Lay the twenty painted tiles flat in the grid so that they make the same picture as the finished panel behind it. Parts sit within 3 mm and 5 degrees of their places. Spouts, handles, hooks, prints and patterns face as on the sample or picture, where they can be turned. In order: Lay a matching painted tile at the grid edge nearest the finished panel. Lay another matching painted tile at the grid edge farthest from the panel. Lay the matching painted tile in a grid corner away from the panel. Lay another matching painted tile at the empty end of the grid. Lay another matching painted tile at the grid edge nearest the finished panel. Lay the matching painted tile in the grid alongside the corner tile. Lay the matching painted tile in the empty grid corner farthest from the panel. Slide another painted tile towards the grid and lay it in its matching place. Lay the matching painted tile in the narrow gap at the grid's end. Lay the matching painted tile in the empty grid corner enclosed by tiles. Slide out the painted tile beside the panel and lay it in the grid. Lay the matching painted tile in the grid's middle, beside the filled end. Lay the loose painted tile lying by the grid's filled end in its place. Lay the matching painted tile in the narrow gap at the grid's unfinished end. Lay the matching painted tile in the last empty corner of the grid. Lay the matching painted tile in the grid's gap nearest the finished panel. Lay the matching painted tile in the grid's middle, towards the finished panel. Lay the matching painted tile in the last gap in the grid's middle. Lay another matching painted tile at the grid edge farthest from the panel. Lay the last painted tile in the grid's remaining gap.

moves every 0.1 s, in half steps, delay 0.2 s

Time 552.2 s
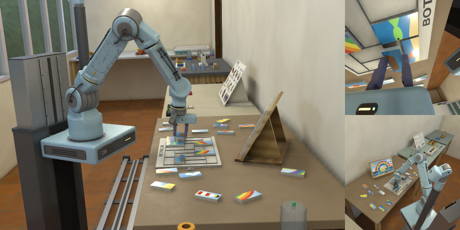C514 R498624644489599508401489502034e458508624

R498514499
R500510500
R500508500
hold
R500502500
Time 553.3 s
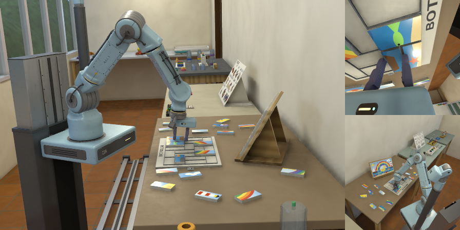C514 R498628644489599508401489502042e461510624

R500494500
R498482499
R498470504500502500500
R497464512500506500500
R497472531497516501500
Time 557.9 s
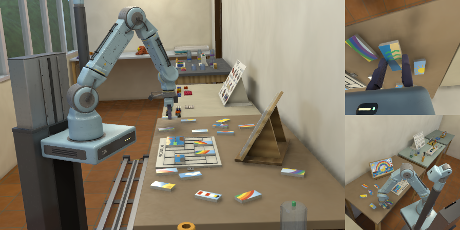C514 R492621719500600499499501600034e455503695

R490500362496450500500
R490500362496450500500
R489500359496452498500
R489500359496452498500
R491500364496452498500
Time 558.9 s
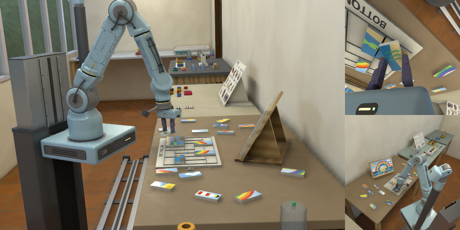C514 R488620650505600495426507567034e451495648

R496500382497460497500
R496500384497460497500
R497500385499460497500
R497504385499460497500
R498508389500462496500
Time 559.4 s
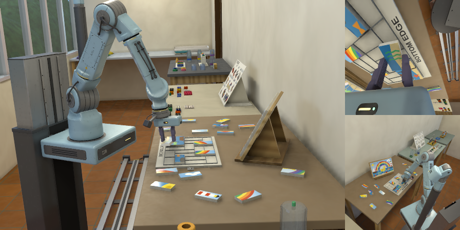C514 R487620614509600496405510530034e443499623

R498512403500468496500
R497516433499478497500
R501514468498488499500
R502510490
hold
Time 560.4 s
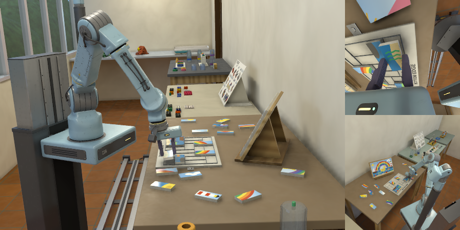C514 R487624589512599499401512502034e433509600

R500516500500498500500
R501514503
R501510503
R500506500
R500506500
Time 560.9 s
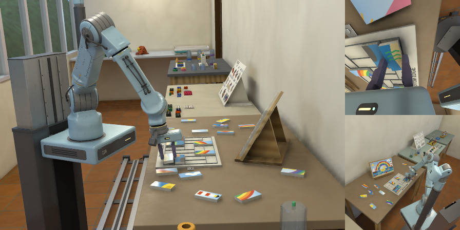C514 R487628590512599499401512501034e435510599

R500506500
hold
hold
R500502500500500500510
R500502500500500500507
hold
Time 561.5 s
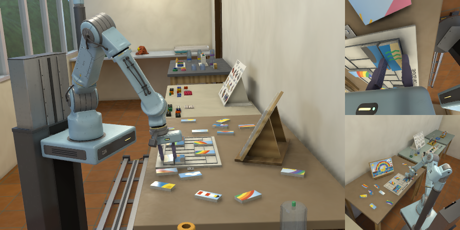C514 R487629589512599499401512501034e435511599

hold
R498492499
R497478501
R499464497500502500500
R506456492
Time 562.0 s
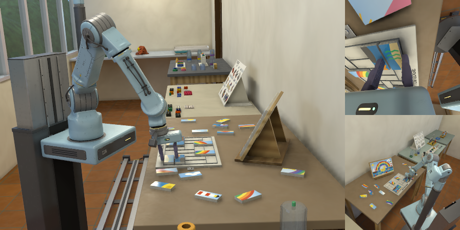C514 R487628589512599499401512501041e435511599

R520464476497506497500
R539482454493514492500
R559496428490522489500
R574502410489526486500
R581504399488530483500
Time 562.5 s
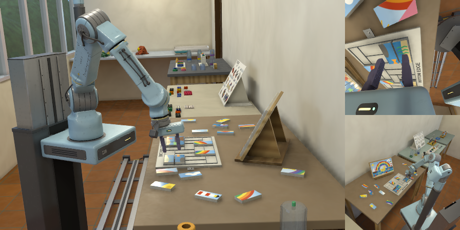C514 R491620584515599495401515507041e432508601

R585504396487530481500
R585504396488528479500
R585504396488528479500
R588504393488530477500
R587504395489528475500
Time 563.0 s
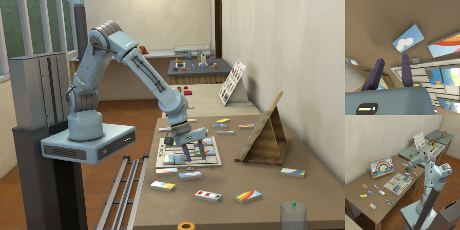C514 R513620558527594480410532529041e443519595

R582504397489526475500
R580506402491526476500
R576506409492524479500
R566508422494518480500
R557508432493516481500
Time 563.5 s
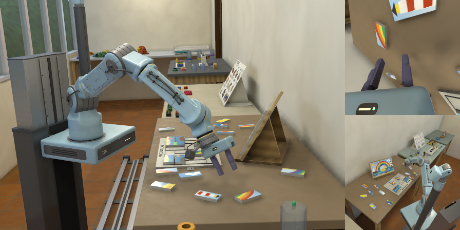C514 R536621530539585463429553547041e456540589

R545510446494512484500
R529510465496508489500
R513508482
R507506494
R503504499
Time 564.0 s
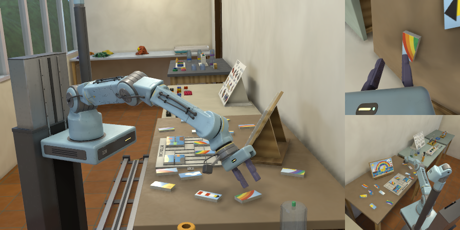C514 R549623514545577455445564553041e465562586

hold
hold
R500508500500502500500
R500516500
R500520500
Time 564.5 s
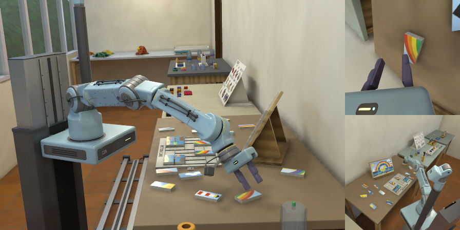C514 R550624513545576454445565553041e466565587

R498514499
R500510500
R500508500
R498504504
R497504507504500502500
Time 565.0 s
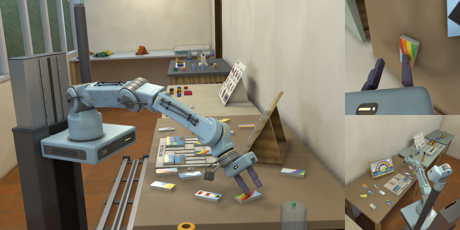C514 R550628513545576454446565554041e467567587

R489506519506500505500
R482506529509500509500
R477506542512500512500
R473506549513500515500
R472506553515500516500
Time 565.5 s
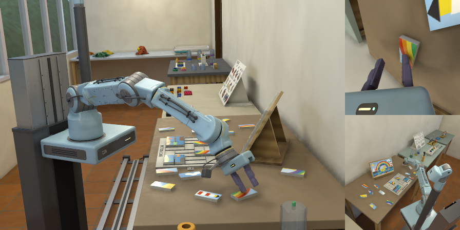C514 R547628518542580457443560556041e466562587

R471506555515500516500
R469506554515500516500
R471506555516500514500
R475506546514500513500
R479506537512500512500
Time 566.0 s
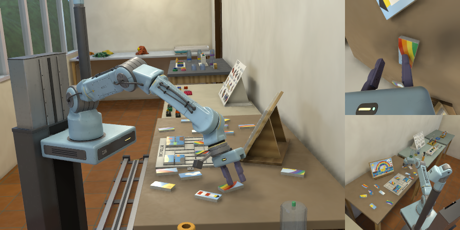C514 R540628531530590468436544563041e463549589

R487506525507500508500
R493506515505500504500
R498500505
R499494502504500502500
R498484505509506504500
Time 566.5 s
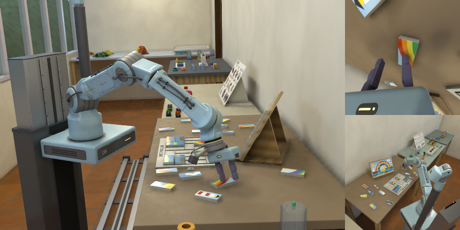C514 R536629538524594475433535566041e462544591

R493480510517516510500
R489486515527526519500
R485496519533532524500e536542512
R489500519529528522500e535548514
R495502515519520515500
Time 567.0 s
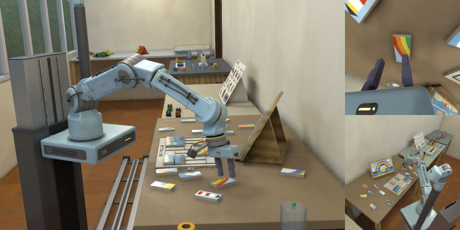C514 R533626541511599488442517579041e464547591

R495504506511510509500
R497504503
hold
hold
hold
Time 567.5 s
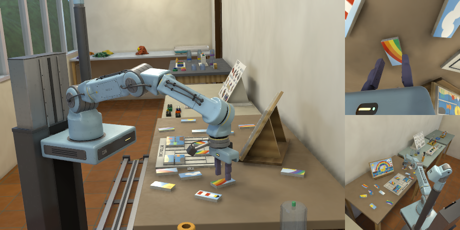C514 R532626544500600500451500587041e470555593

R502510501500504500500
R502518501
R502522501500504500500
R500516500
R500510500
R500506500500500500486
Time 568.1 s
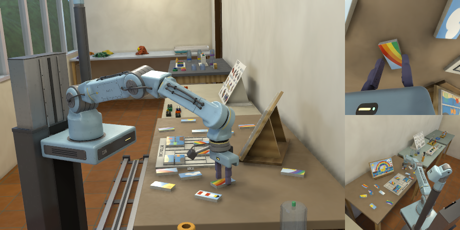C514 R532630544500600500454500589041e470557593

hold
hold
hold
hold
hold
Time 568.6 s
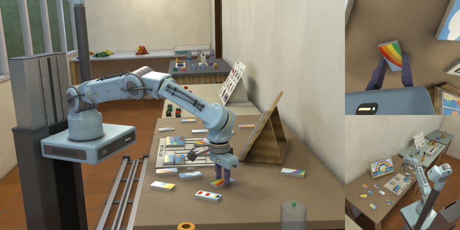C514 R532631544500600500454500589034e470558593

R500498500500500500490
R500490500
R500476500
R498462504
R496454514500504500500
R488462541502512501500
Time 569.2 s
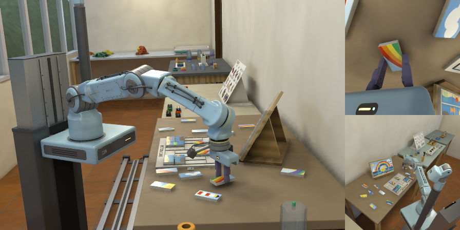C514 R532627544500600500454500589034e470556593

R481470566504518502500
R473480589505522502500
R470492600507526503500
R467498612507530503500
R463500626508534501500
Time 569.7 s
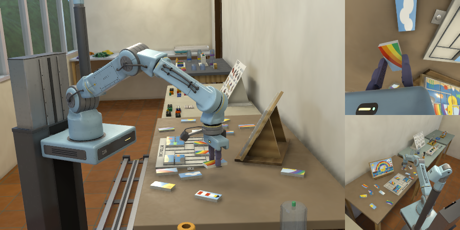C514 R527619560499600503467497594034e466538599

R462502628508534501500
R463508615508530501500
R472512591508524501500
R483514556506516501500
R491514529
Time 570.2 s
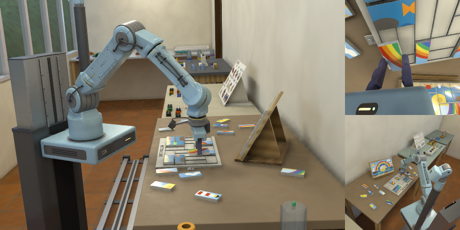C514 R517621592500600510496490599034e461518612

R498512510500502500500
R499506502
hold
hold
R500500500
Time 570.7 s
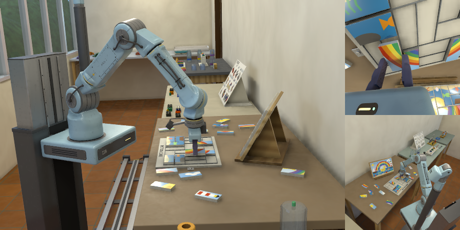C514 R516623598501599511502489599034e461516614

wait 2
R500508500
R500514500
R500516500
R500514500
R500510500
R500506500
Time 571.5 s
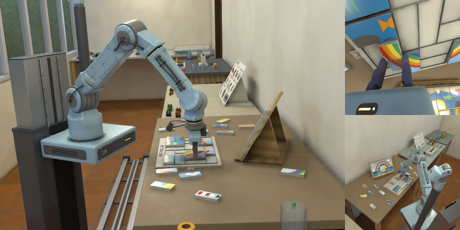C514 R515626598501599512502488599034e462517614

R500504500
hold
R500502500
hold
hold
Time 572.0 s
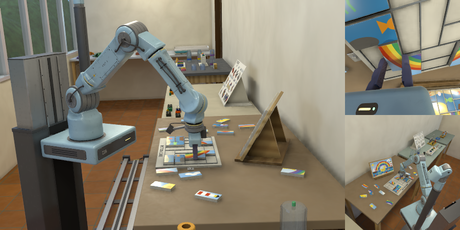C514 R516628598501599511502489599034e463518613

R500502500500500500510
R500502500500500500507
hold
hold
R500494500
R501482503
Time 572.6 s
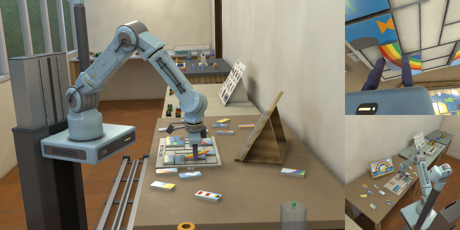C514 R516628598501599511502489599041e463518613

R500470500500502500500
R501464492
R502470470498506499500
R503484444496510498500
R504496418495516498500
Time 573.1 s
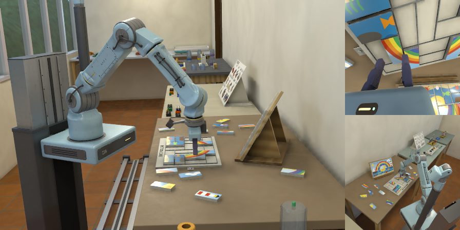C514 R516622597501599511503489599041e461516615

R506502395493520497500
R506502384491522496500
R506502380490524493500
R504502379492524494500
R505502377492524494500
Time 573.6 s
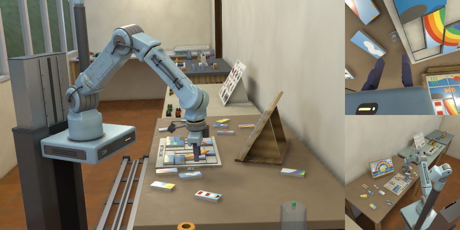C514 R518620571506600504520495598041e460521607

R507502378493524492500
R507502378493524492500
R506508386493522492500
R506514400493518492500
R504518423494514495500
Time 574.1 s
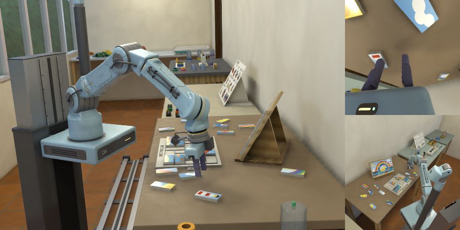C514 R519620537512599495542499591041e461536595

R503522451497510497500
R503520475499506497500
R501512492
R500506500
hold
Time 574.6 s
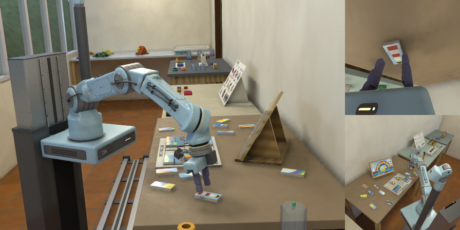C514 R520625522515598491550500586041e462552587

hold
hold
R503508499
R504518500
R502520501
R500516500
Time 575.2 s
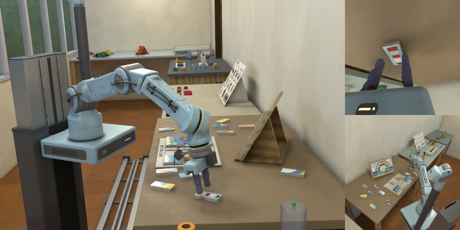C514 R520626522515598491550500586041e462553586

R500510500
R500508500500500500486
hold
hold
hold
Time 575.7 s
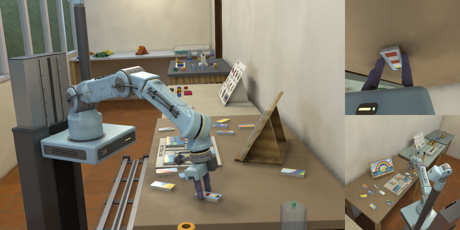C514 R521630522515598491550500586039e462555586

hold
hold
R502498501500500500490
R500490500
R500478500
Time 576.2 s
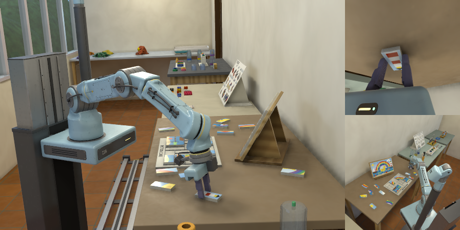C514 R521630522515598491550500586034e462555586

R498464505500498500500
R500456515500496500500
R497460540503492499500
R494472567503486499500
R489482592503480497500
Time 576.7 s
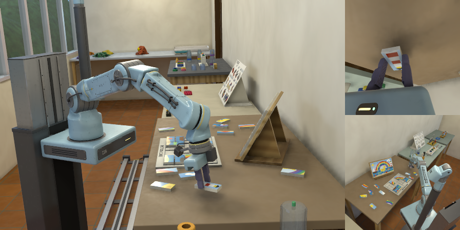C514 R520622525516598491548500588034e461550588

R487492611505476498500
R485498621507472499500
R486498628507472499500
R484498631507472499500
R485500629507472499500
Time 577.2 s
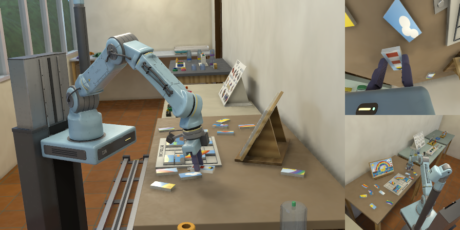C514 R517619553518598499529495596034e456528597

R486506617509474500500
R488510604507476499500
R491512573504482500500
R495514544502490501500
R498512519502496501500
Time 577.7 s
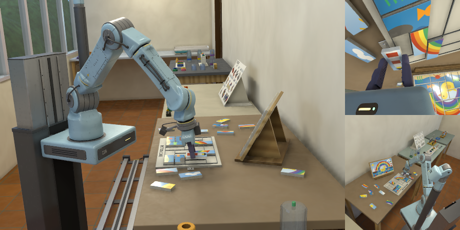C514 R513621584518598509505489599034e451515606

R500508504
hold
hold
R500500500
hold
hold
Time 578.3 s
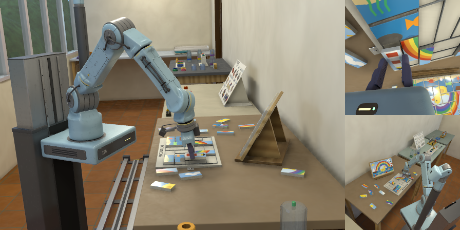C514 R513623588518598511502488599034e452515606

R500506500500498500500
R498514499500496500500
R498516499
R500514500
R500510500
R500506500
R499504502
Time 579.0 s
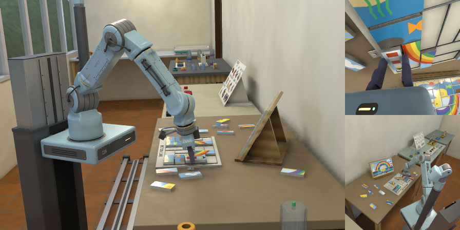C514 R512626588517598511500488599034e453517605

hold
R500502500
hold
hold
R500502500500500500510
R500502500500500500507
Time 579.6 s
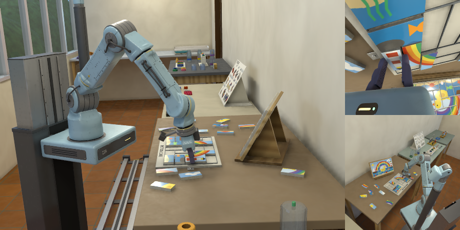C514 R512627588518598511500489599034e453517605

hold
hold
R500494500
R499484502
R499472497
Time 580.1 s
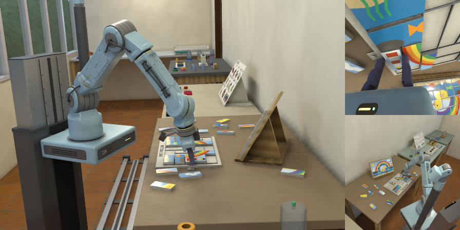C514 R512627588518598511500489599041e453517605

R499466488499496502500
R496474465495492506500
R490490436489486510500
R485504412486480516500
R482514400485476518500
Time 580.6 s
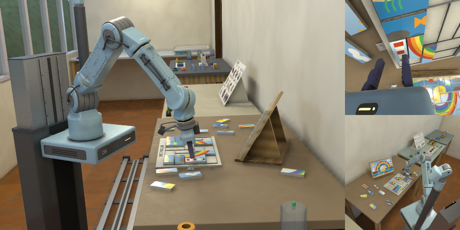C514 R512620583514599509496492600041e451514606

R484520414488480517500
R490524440492486512500
R496520470496492505500
R499514488
R499508497
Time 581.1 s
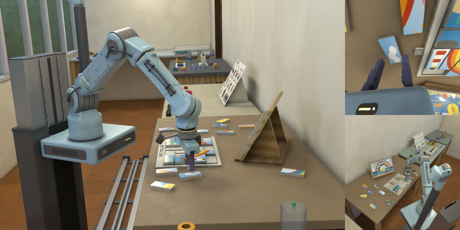C514 R508625562500600500480500598041e455523600

hold
hold
hold
R499508502
R499516502
R502518501
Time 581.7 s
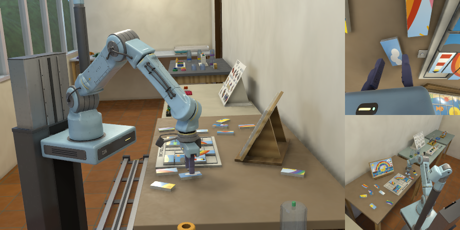C514 R508627561501600499479501598041e456525599

R502516501
R500512500
R498506499500500500486
R500502500
hold
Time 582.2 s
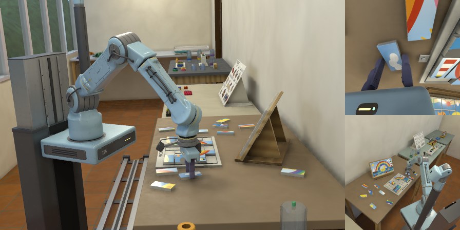C514 R508631561500600500479501598041e457527598

hold
R500498500
R500490500
R500478500500500500490
R501464503500496500500
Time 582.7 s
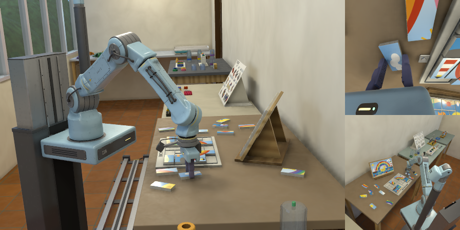C514 R508631561500600499479501598034e457527598

R505456509502490501500
R512458523502470501500
R520470538504450502500
R532484554506428505500
R541494565506412505500
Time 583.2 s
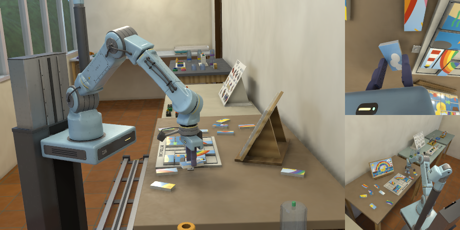C514 R510621565500600501464500593034e455522601

R546500569506404505500
R543500566506404507500
R542506558506414507500
R539512550504426506500
R526514534500450504500
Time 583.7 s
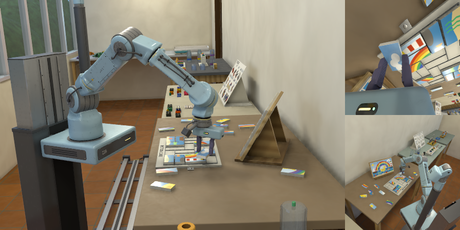C514 R521620582491600503407491535034e460524604

R516516518499472502500
R506512507500488500500
R502508501
hold
hold
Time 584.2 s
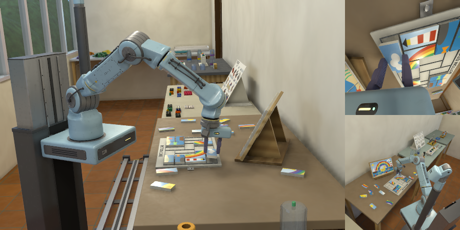C514 R526623589488599500401488502034e466528606

hold
R498506499500498500500
R498512499
R498516499
R498514499
R500510500
